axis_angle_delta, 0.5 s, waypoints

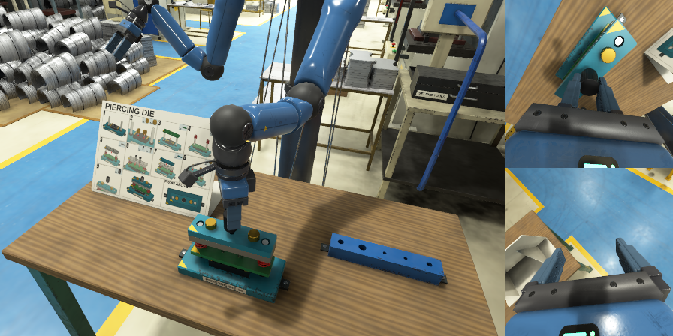R 404 -530 353, 70 -16 -70, -23 -97 0, 94. L 618 276 184, 0 0 -100, -61 -79 0, 31. Base. Camera 960 608 650, -63 -52 -57, -65 76 3

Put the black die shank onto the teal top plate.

right position: -0.1 0.0 0.0
left position: -0.1 0.2 -0.9; rotation: -0.45 0.89 -0.02 0.7; gripper: 0.0
base: 0.0 0.0 0.0
